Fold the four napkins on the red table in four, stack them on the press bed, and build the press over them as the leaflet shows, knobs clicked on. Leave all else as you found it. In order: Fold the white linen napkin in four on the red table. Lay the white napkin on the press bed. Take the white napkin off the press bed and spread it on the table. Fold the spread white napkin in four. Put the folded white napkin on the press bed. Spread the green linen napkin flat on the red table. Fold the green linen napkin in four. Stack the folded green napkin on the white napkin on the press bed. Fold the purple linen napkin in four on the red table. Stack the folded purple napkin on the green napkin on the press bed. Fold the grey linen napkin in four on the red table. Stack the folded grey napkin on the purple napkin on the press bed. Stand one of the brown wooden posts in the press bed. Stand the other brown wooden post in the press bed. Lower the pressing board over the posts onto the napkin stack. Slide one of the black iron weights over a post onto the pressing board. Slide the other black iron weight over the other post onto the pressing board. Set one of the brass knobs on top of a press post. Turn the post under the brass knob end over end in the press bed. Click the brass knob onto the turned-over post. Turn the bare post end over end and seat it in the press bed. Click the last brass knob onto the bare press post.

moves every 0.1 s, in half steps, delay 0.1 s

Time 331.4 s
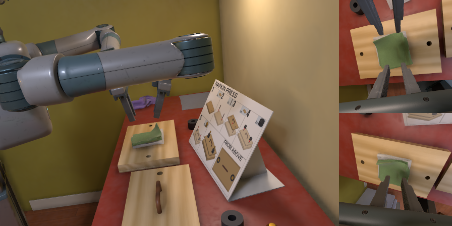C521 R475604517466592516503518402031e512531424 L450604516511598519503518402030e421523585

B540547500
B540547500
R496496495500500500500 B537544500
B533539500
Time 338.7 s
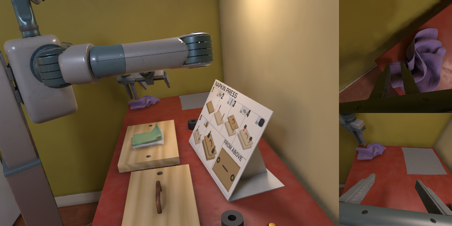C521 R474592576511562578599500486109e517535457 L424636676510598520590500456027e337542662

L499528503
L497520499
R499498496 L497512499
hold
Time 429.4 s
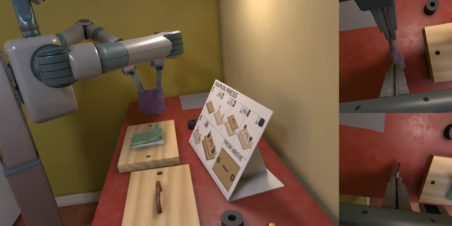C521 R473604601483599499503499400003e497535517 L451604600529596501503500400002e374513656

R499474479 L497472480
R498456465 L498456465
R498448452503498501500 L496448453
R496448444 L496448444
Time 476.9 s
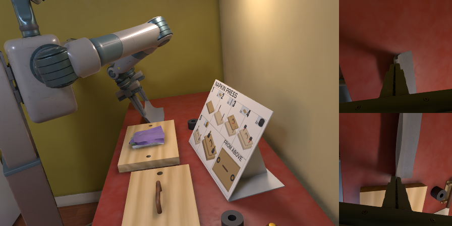C521 R450629575538593501593462499002e483524533 L448629634538592501592462503002e346539663

R463534496500500483500e462566538 L463534496500500483500
R463534496501500485500 L463534496500500483500
R463534496501500485500e467584526 L463534496500500483500
R465532497501500485500e464578525 L466532495501500485500
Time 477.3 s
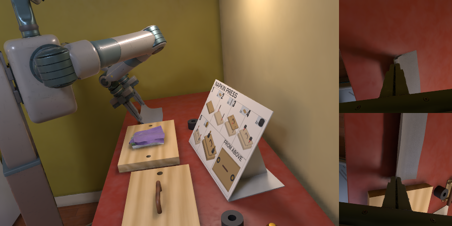C521 R444635574546589501589454499002e476535539 L442635634547588502588453503002e336544662

R469532496501500485500e460562526 L469530496502500487500
R476526498502500487500e460538526 L475524496501500489500
R482518498501498491500 L482518496501500491500
R489510498 L489510498
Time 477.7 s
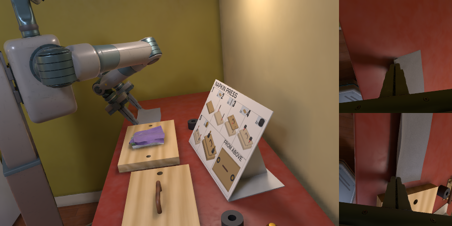C521 R439640574553585502585447499002e470543543 L437640634553585502585447503002e329547661

hold
hold
hold
hold
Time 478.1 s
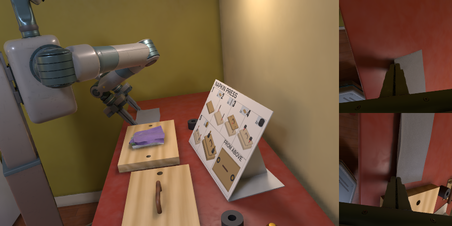C521 R438641574554584502584446499002e469544543 L436641634555584502584445503002e328548661

hold
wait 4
R499498496499500498512 L497496497500500500512
R497498497 L497496497497500499500
hold
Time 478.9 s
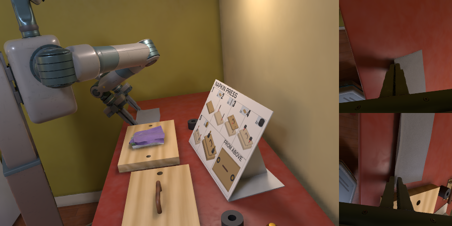C521 R438641574554584502584446499014e469544544 L436641634554584502584446503014e328548661

L497496499
hold
hold
hold
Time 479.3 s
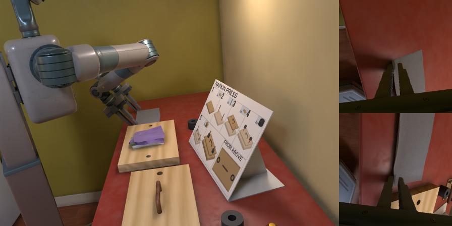C521 R437641574555584502584445499014e469544544 L435641634555584501584445503014e327548661

R489498498501500504500 L490498497501500504500e503492501
R478498497501500508500 L480498496501500508500e501486502
R467498497500502513500 L469498496501500515500
R463498496500502517503 L465500495502500518503
R471496495500504519500 L471498495501500521500
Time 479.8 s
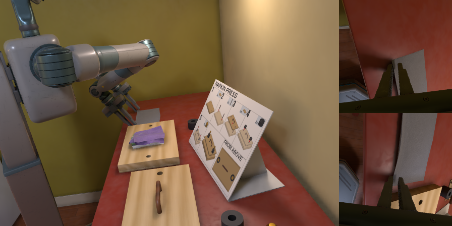C521 R434641574551586502586449499015e469544543 L432641634551586502586449503014e327545661

R482492496503508520504 L480494496501500521506
R490484497505510520500 L490486497501500521500
R493476498505512520504 L494478496501500521504
R497468499505514520500 L496468495499502522500
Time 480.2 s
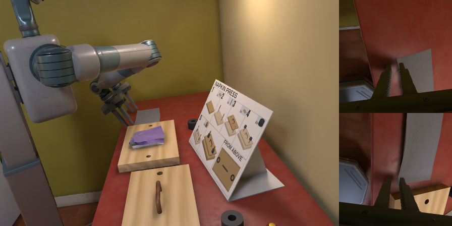C521 R431640574541591501591459495025e474544540 L429640634540591502591460503025e331543662

R499462498505514520503 L497460497498500520503
R501458497505514520500 L501456497500500519500
R503458497504512518500 L503454497500500517500e537470504
R503462497503510514500 L505460496501500515500
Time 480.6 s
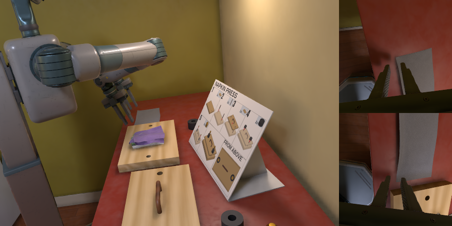C521 R431634574530595501594470486028e481541534 L429634634530595501595470503028e336539662

R504468499503508509500 L504468499499500511500
R501480497502504506500 L501480497
R499488498501502504503
hold
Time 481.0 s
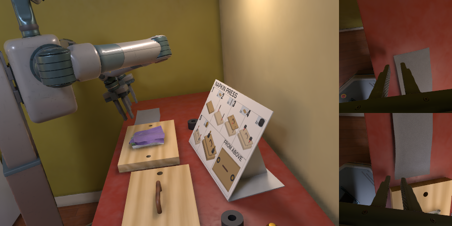C521 R431629574525597501595476482028e484540532 L429629634524597501597476503028e339536663

hold
R501498497
hold
hold
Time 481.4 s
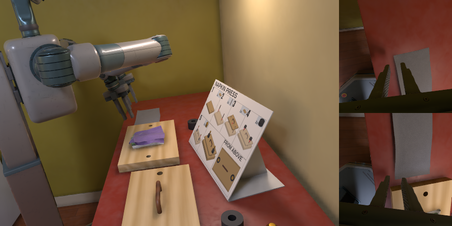C521 R431629574524597501595476482031e484540532 L429629634524597501597476503028e339536663

hold
R508494497501506502500 L501494497503508501503
R518490498500514506504 L501490497506516504507
R533484497501522510500 L506484498509528507500
R542480498500530513503 L507482496510534509503
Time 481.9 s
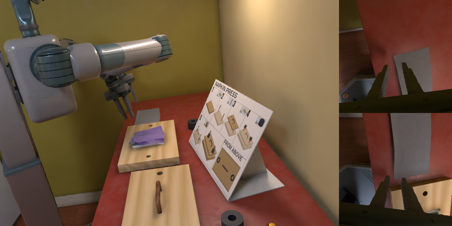C521 R433628574523597500595478478035e487539529 L429629634523597501597477498035e340535663

R546480497501532515500 L507480496512540511500
R546480499501534515503 L506482494512542511503
R544480500501536515500 L504482494512542511500e534480499
R542482500501536515504 L506484494512542511503e536478500
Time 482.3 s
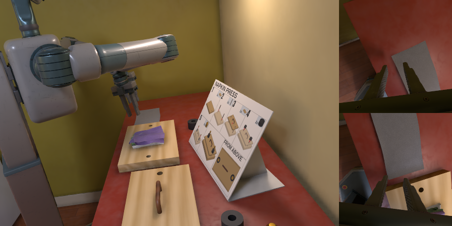C521 R441625574514599497591486461041e494539521 L431626633518598503595484474041e345533663

R541484503501536515500 L506484494514542510500
R539486503501534515503 L506486492514542510504
R539488503501534515500 L506490492512542511500
R537490502501534515500 L504490492512542511500
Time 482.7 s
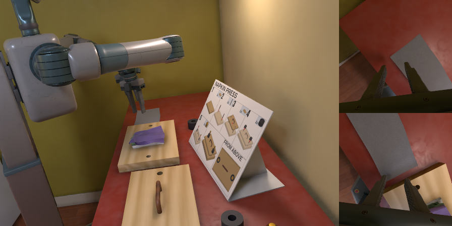C521 R447623575505600495582493443048e498540514 L432624633513599507587492451048e351530663

R535494503501536515500 L506494492511544509500
R533496503500538513503 L506496492510544505503
R534498505499538511500 L507496489509544501500e514492497
R534498507499540509500 L509498489507544496500e504496499
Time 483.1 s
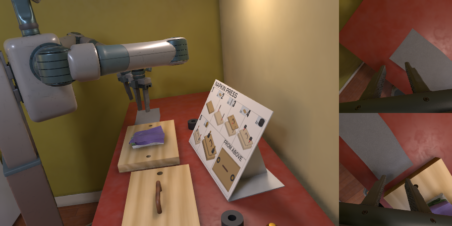C521 R453622576495600495568499427051e502542508 L433623632511599510572499431051e355528662

R535500509496540508500 L510498486506544494500e496496501
R537500510496540508500 L510498486506544492500
R536504511496540508500 L509500484504544492500
R532506512498542507503 L509502484504544492503
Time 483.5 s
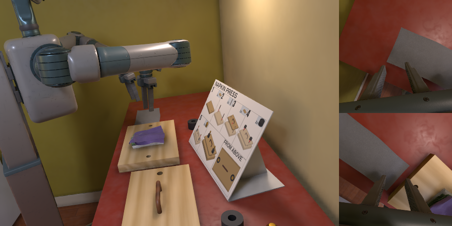C521 R459622578489599494550500413051e503544506 L435623630517598510552499415051e353528662

R529504516498542505500 L510500480503544490500
R525504519498542505500 L509500478503544490500
R518506521498540505500 L509500476503544490500
R510506524498540507500 L508502474504542492500
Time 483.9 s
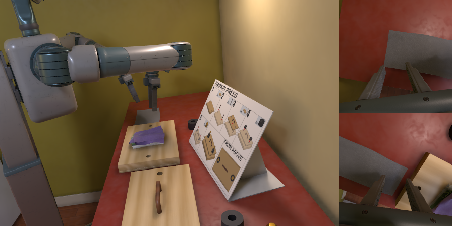C521 R464623581485599496528500404054e503546505 L436624627523597506529499404054e351529663

R504508530498532505500 L507504466504534494500e508500499
R501510540499524503500 L506508456502524495500e521502499
R495514554500514500500 L506512443501516497500
R492514570500510500500 L506512432501512497500
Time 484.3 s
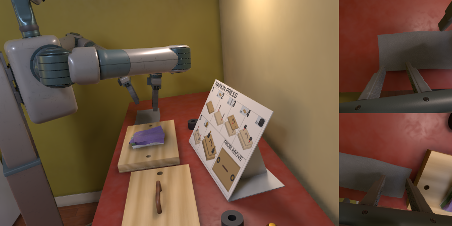C521 R465625587481598497510499401054e501548509 L438625622528596503511500401054e353529662

R488518576500510500500 L505518422499510498500
R487516579502508499500 L506518420499508498500
R487512566502508499500 L506514430499506498500
R489510553 L504512444
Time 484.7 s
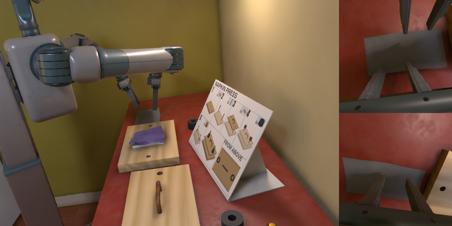C521 R464628600481598498505499400054e493550519 L439628610529596502505500400054e362533661

R493506530 L500506464499504498500
R496502514 L500502481
hold
hold
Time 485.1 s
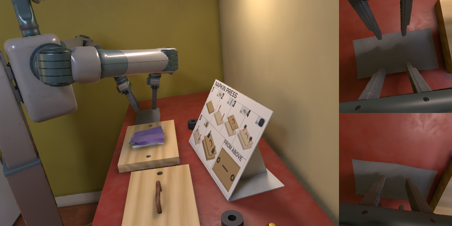C521 R463630605481598498503499400054e490551523 L439629604530596501503500400054e365535661

hold
R498520501501500497500 L503522501e509510497
R497542503503500497500 L503546503501498502500e516520497
R497562503 L503566503
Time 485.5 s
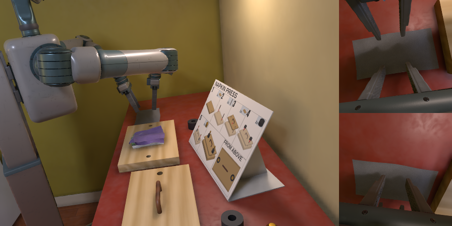C521 R462632605482598499503500400054e490553523 L440632605529596501503500400054e366536661

R500564500 L501566502
R499550496 L499548498
hold
L499506496
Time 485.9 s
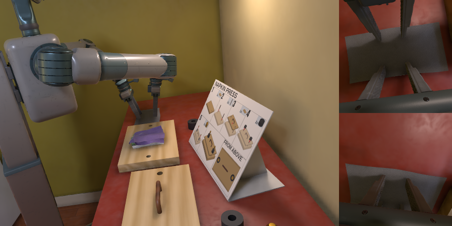C521 R462641606482598500503500400054e488557524 L440641605529596501504500400054e367541660

hold
R499498498
hold
R499500498 L499500498
R499502496 L499502498
R499506496 L499504498
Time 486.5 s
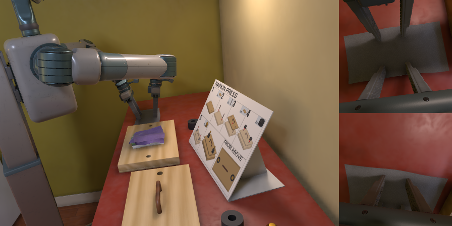C521 R462642606482598500503500400054e488558524 L440642605529596501504500400054e367542660

R499508496 L499504496
R499508498 L499504496
R499508498
R499508498 L499502498
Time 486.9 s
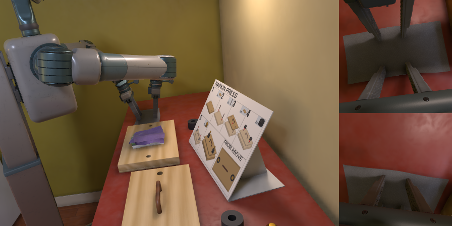C521 R462643606482598500503500400054e487558524 L440643605529596501504500400054e367542660

R499508498 L499502498
R499508498500500500495 L499504498502500499495
hold
R499506496 L499504498
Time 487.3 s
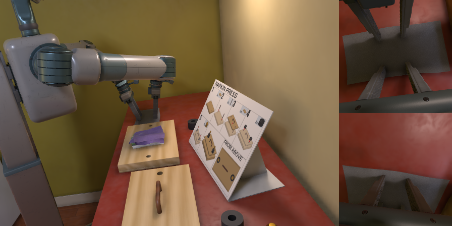C521 R462643606482598500503500400049e487559524 L440643605529596501504500400049e367543660

R499506496
R499506496502500499495 L499504498500500500495
L497504499
hold
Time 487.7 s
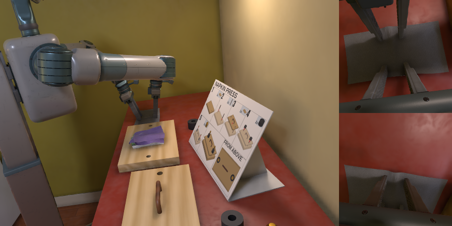C521 R462643606483598500503501400044e487559524 L440643605529596501504500400044e367543660

hold
R499504498500500500495 L497506499501500502494
hold
hold
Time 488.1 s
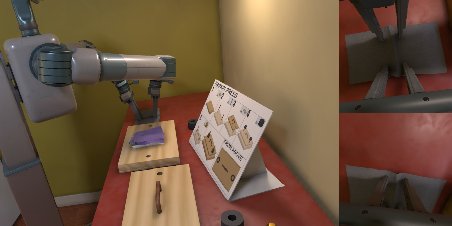C521 R462643606483599500503500400040e487558524 L440643605529596501504500400039e367543660

hold
R499506496500500500494 L497504499500500500495
hold
hold
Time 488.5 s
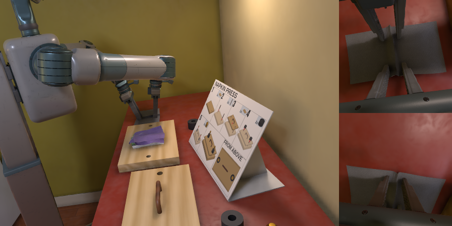C521 R462643606483599500503500400034e487558524 L440643605529596501504500400034e367543660

R499504496 L499506498
R501504496501500502495 L499506498501500502495
hold
R501506497 L499504498
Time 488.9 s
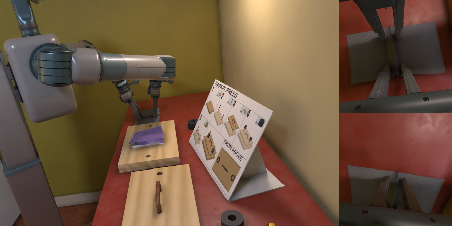C521 R462643606483599500503500400029e487559524 L440643605529596501504500400029e367543660

hold
R499506498500500500495 L497504499500500500495
hold
hold
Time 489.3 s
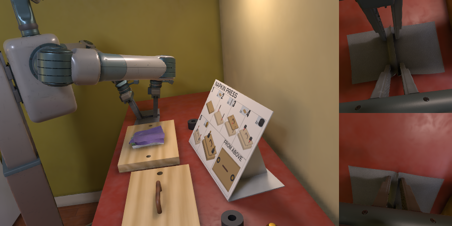C521 R462643606482598500503500400024e487559524 L440643605529596501504500400024e367543660

L497506499
R501506496500500500495 L497506499501500502494
hold
hold
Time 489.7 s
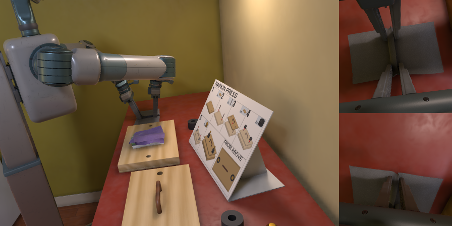C521 R462643606483598500503500400020e487559524 L440643605529596501504500400019e367543660

hold
R501506496500500500494 L497504499500500500495
hold
L497506499
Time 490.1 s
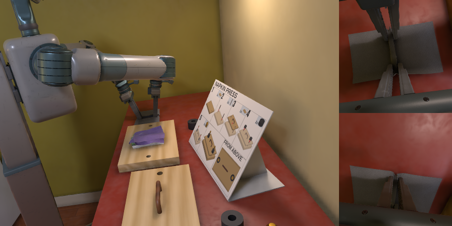C521 R462643606483598500503500400014e487559524 L440643605529596501504500400014e367543660

hold
R501506496500500500493 L497506499501500502493
R501506496500500500493 L497506499501500502493
hold
